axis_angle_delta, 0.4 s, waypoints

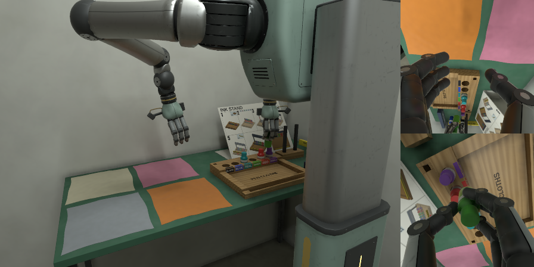R 411 -206 162, -1 1 -100, -94 33 1, 28, tips 0 -21 144, 23 2 145, 0 24 147, -23 2 144. L 445 225 214, 0 -17 -98, 100 -2 0, 54, tips 0 37 145, 23 -35 147, 0 -35 146, -23 -35 146. Base. Camera -478 554 490, 88 -41 -26, -43 -90 -3

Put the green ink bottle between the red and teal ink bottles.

right position: 2.2 4.1 -1.7; rotation: -0.03 -0.01 1.00 14.2; gripper: 1.3; thumb: 0.0 1.3 -0.5; index: 0.0 -0.1 0.0; middle: 0.0 -1.7 -0.6; ring: 0.0 0.0 0.1
left position: 0.0 0.0 0.0; gripper: 5.4; thumb: 0.0 0.0 0.0; index: 0.0 0.0 0.0; middle: 0.0 0.0 0.0; ring: 0.0 0.0 0.0
base: 0.0 0.0 0.0
